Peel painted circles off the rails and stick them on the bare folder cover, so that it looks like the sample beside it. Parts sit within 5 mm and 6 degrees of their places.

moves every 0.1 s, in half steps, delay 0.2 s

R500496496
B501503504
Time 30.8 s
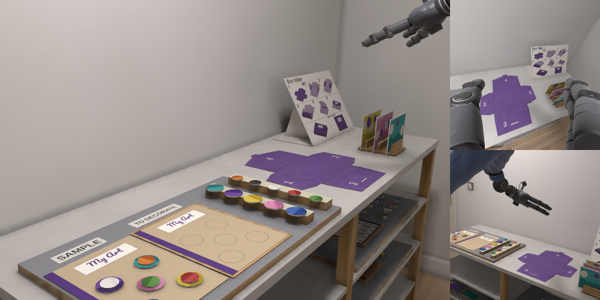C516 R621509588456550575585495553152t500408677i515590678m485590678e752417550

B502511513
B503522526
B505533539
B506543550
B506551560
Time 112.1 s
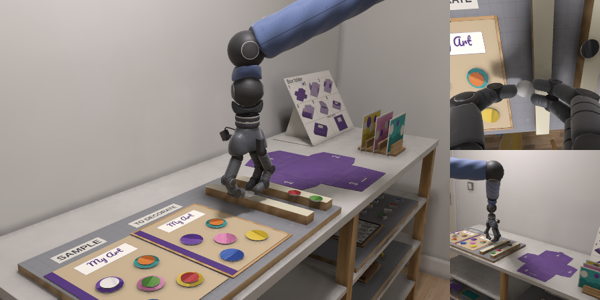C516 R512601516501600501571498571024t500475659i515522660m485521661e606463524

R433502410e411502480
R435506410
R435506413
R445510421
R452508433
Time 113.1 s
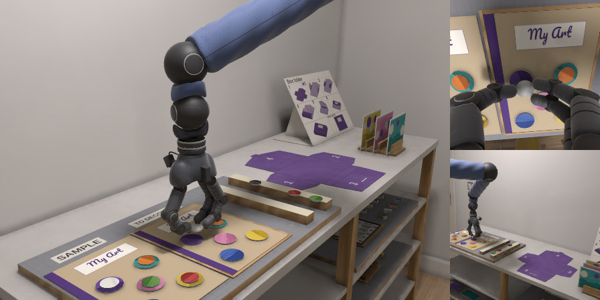C516 R483606478502600501571498571024t500475659i515522660m485521661e568467513

R502498496
hold
hold
R499508502
R497518505
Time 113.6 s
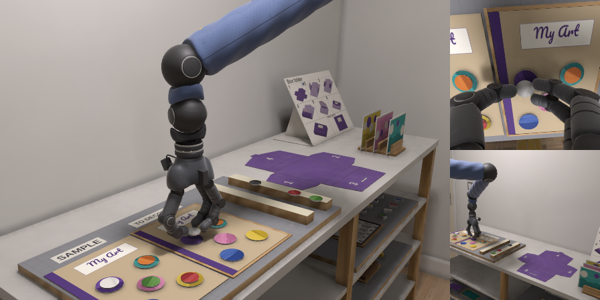C516 R482607476501600501571498571024t500475659i515522660m485521661e567467513

R497520505
R499514502
R501508498
R501504498
hold
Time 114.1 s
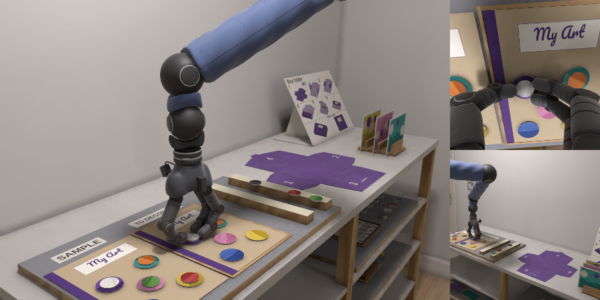C516 R481612477501600501571498571024t500475659i515522660m485521661e565469512

hold
R501496498
hold
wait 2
Rt500504498m500495497
hold
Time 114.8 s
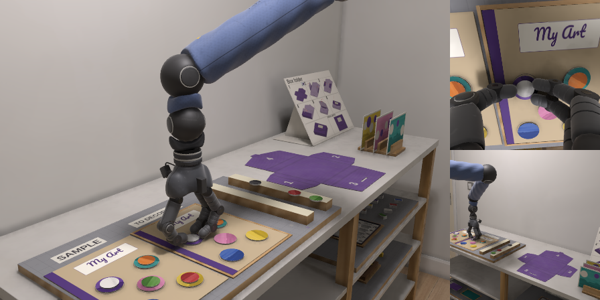C516 R481612477501600501571498571024t500475659i515522660m485521661e565469512

hold
hold
Rt500503499i500497499m500497499
Rt500501500i500499500m500499500
Rt500499500i500501500m500501500
Rt500498500i500503500m500503500
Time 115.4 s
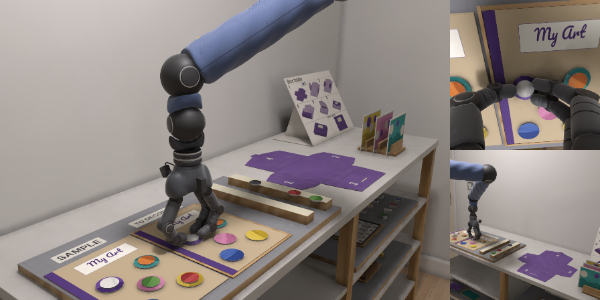C516 R481612477501600501571498571024t500475659i515521660m485521660e565469512

Rt500497500
Rt500499500i500503500m500503500
hold
hold
R504494497
R506486501503500499500
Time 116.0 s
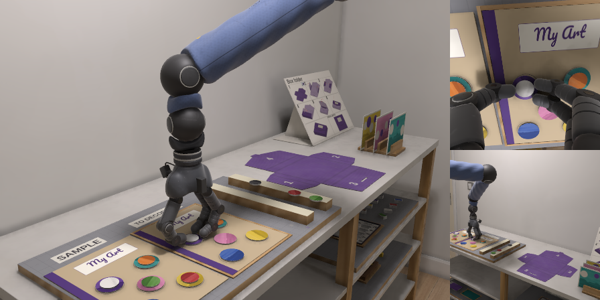C516 R481612477501600501571498571030t500473659i515525660m485525660e565469512

R510480507506500497500
R518484517512500490500
R524492519513500489500
R516504513509500491500
R509512505
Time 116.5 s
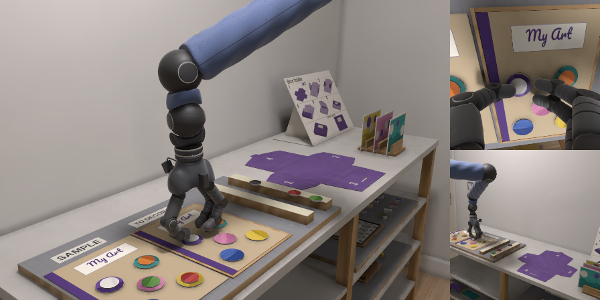C516 R484609480505600506570492571030t500473659i515525661m485525660e564468511

R504512500501500498500
hold
R504506500t500500501
hold
hold
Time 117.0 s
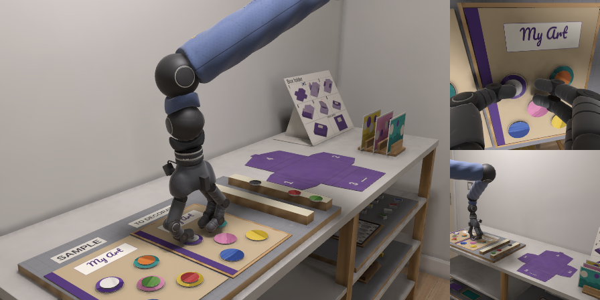C516 R485611481508599508570488570029t500473658i515525661m485525660e562469510

R506502501t500499502i500501499m500501499
R510490503t500496503i500503500m500503500
R516478509500500500500t500495503i500503500m500503500
R531464523
R548458537499498502500t500499499
R564460550t500501499
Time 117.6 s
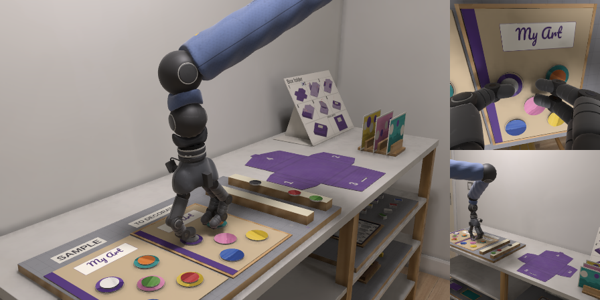C516 R487609483508599508570489570035t500470660i515527660m485527660e565468512

R573468559496498503500
R579476565496498503500
R579482565497496501500
R577486564497498501500
R577488564497498501500
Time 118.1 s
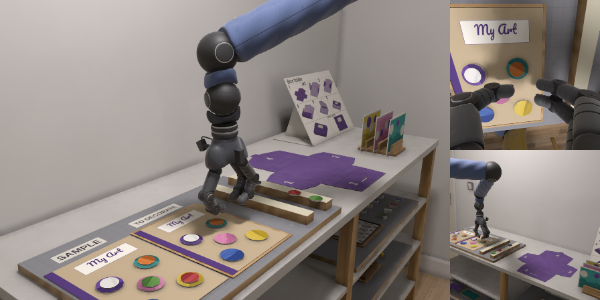C516 R505601498505600506569492572035t500470659i515528660m485528660e588464520

R579490565499498502500
R580492566498498504500
R580494566496498503500
R580496566496498503500
R580500563
